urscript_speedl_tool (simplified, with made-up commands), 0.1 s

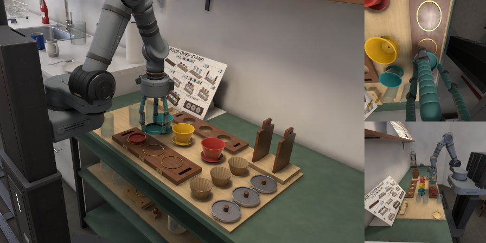R -78 588 1094, -1 100 1, -2 1 -100, 72. Base. Camera 1500, 2 46 89, 100 -5 0

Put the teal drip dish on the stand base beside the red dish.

speedl(in_tool([0.011, 0.045, 0.146, 0.00, 0.00, 0.00]), a=5)
rq_move(123)
set_base([0.000, 0.000, 0.00])
